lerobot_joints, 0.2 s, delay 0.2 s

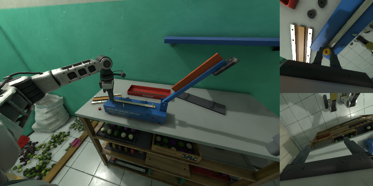R joints 129 66 -102 125 -64 100 -120, 319 -251 221, 0 0 -100, 0 100 0, 110. L joints 80 61 -73 89 85 -97 149, 474 361 91, 0 0 -100, -85 -53 0, 22. Torso joints 384. Base. Camera 122 34 426, 77 32 -56, 38 -93 0
{"right_j1.pos": 128.7, "right_j2.pos": 65.9, "right_j3.pos": -102.3, "right_j4.pos": 125.3, "right_j5.pos": -64.0, "right_j6.pos": 99.8, "right_j7.pos": -120.2, "right_grip.pos": 100, "left_j1.pos": 79.6, "left_j2.pos": 61.0, "left_j3.pos": -73.4, "left_j4.pos": 89.1, "left_j5.pos": 84.9, "left_j6.pos": -97.2, "left_j7.pos": 149.1, "left_grip.pos": 20, "t1.pos": 384.0, "forward.pos": 0.0, "left.pos": 0.0, "turn_left.pos": 0.0}

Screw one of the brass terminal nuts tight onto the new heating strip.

{"right_j1.pos": 128.5, "right_j2.pos": 66.1, "right_j3.pos": -102.5, "right_j4.pos": 125.5, "right_j5.pos": -64.3, "right_j6.pos": 99.5, "right_j7.pos": -120.2, "right_grip.pos": 100, "left_j1.pos": 79.3, "left_j2.pos": 61.0, "left_j3.pos": -73.4, "left_j4.pos": 88.9, "left_j5.pos": 84.8, "left_j6.pos": -97.0, "left_j7.pos": 95.6, "left_grip.pos": 0, "t1.pos": 386.3, "forward.pos": 0.2, "left.pos": -0.1, "turn_left.pos": 0.0}
